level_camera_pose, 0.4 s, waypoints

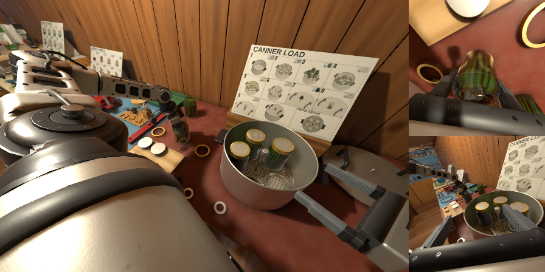R 236 266 131, -51 18 84, 85 0 52, 105. L -115 454 502, 24 97 10, -38 0 92, 79. Base. Head 49 45. Camera 518, 0 70 71, 100 0 0
R559567283449518584585500552105 L471613376524597510462500592079 B500500500 E500500

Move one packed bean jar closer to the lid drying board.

L471614376524597510462500592094
